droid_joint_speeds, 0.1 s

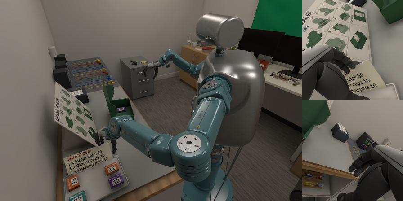R joints 35 44 -14 122 41 -78 21, 535 -260 985, 25 7 -97, 94 24 26, 50, tips 14 14 124, 21 79 126, 4 79 125. L joints 64 87 -69 113 65 -41 19, 486 417 922, 10 8 -99, -96 27 -7, 67, tips 15 -5 124, 21 -88 125, 4 -88 125. Torso joints 282. Base. Camera 111 817 1493, 30 -79 -54, -94 -35 -1

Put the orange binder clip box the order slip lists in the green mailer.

[0.00, 0.00, 0.00, 0.00, 0.00, 0.00, 0.00, 0.47, 0.000, 0.000, 0.000, 0.000, 0.000, 0.000, 0.000, 0.000, 0.000, 0.05, -0.31, 0.08, -1.08, 1.12, 0.01, -1.89, 0.30, 0.000, 0.000, 0.000, 0.000, 0.000, 0.000, 0.000, 0.000, 0.000, 0.000, 0.000, 0.000, 0.00]
